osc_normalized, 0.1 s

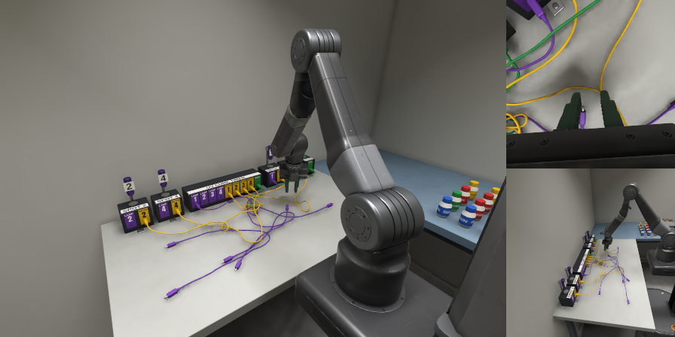R 549 -182 66, 17 -11 -98, -54 -84 0, 27. Base. Camera -173 452 585, 78 -48 -40, -53 -85 -2

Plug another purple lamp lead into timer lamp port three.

[-0.058, 0.085, -0.016, 0.000, 0.002, -0.053, 0.51, 0.000, 0.000, 0.000]
